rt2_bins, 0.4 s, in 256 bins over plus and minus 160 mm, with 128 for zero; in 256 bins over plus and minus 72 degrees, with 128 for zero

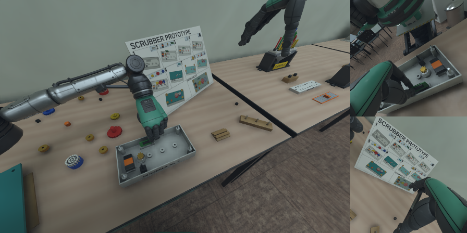R 609 -241 274, 0 0 -100, 82 58 0, 96, tips 15 -12 123, 21 106 124, 4 106 125, -13 107 122, -28 104 102. L 463 80 40, -11 0 -99, 87 49 -9, 0, tips 15 -40 124, 17 -53 126, 6 -44 68, -10 -42 60, -21 -40 54. Base. Head 0 26. Camera 244 0 371, 69 0 -72, 0 -100 0

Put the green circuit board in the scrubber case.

0 128 128 128 128 128 128 0 128 128 128 128 128 128 128 128 128 128 128 128 128 128 128 128 128 126 128 128 128 254 128 128 128 128 128 128 128 128 128 128 128 128 128 128 128 128 128 128 128 128
